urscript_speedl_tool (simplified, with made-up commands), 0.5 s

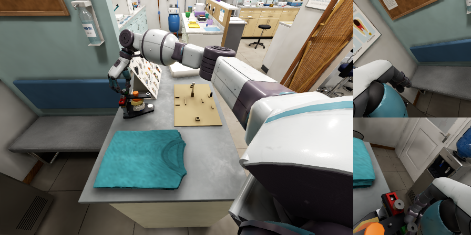R -299 433 649, 1 100 1, -76 1 -66, 15, tips 22 40 153, 34 74 155, 9 76 155. L -563 105 208, 0 100 0, 73 1 -68, 119, tips 22 14 152, 30 -130 154, 6 -130 154. Base. Head -47 45. Camera 572, 0 71 70, 100 0 0

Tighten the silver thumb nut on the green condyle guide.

right: speedl(in_tool([0.001, 0.003, -0.001, -0.01, 0.01, 0.96]), a=5)
right: rq_move(255)
right: set_thumb([0.002, 0.009, -0.003])
right: set_index([-0.001, -0.008, -0.003])
right: set_middle([0.001, -0.003, -0.001])
left: speedl(in_tool([0.000, 0.000, 0.000, 0.00, 0.00, 0.00]), a=5)
left: rq_move(0)
left: set_thumb([0.000, 0.000, 0.000])
left: set_index([0.000, 0.000, 0.000])
left: set_middle([0.000, 0.000, 0.000])
set_base([0.000, 0.000, 0.000])
set_head([0.00, 0.00])
